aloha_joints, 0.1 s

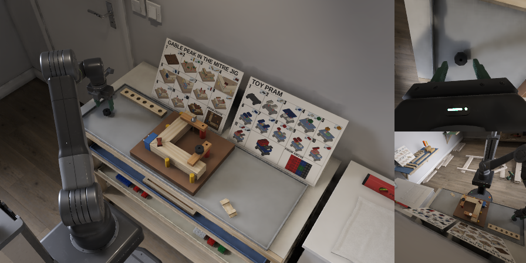R joints -49 58 64 0 58 34, 514 426 62, 0 0 -100, 26 -97 0, 61. Torso joints 470. Base. Camera -173 -611 1226, 53 39 -75, 59 -80 0
[-0.856, 1.013, 1.116, 0.005, 1.010, 0.592, 0.56, 0.470, 0.000, 0.000, 0.000]

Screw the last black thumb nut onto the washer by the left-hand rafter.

[-0.857, 1.039, 1.131, -0.007, 0.965, 0.600, 0.56, 0.470, 0.000, 0.000, 0.000]
